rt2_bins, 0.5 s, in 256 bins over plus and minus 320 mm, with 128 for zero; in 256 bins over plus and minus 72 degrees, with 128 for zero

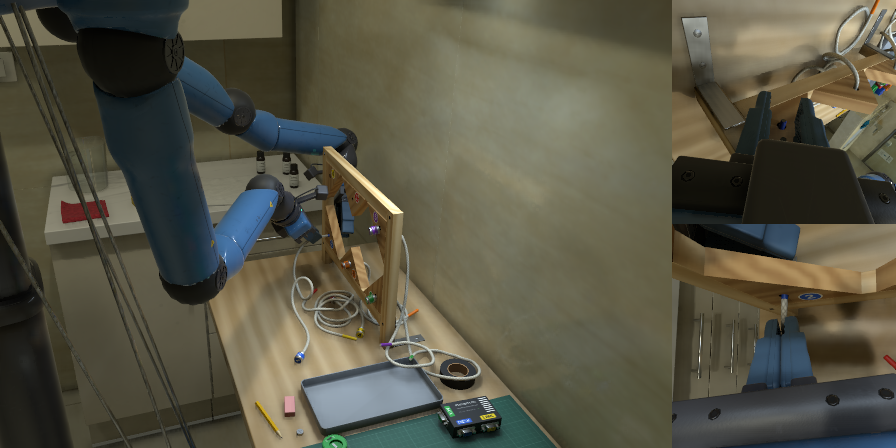R 511 154 101, 65 30 -70, 1 -92 -38, 5. L 595 152 95, -30 -61 -74, -11 -74 66, 26. Base. Camera -73 -957 731, 45 78 -43, 87 -49 2

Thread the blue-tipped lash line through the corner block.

0 133 127 128 128 128 128 255 126 126 126 127 128 127 186 128 128 128
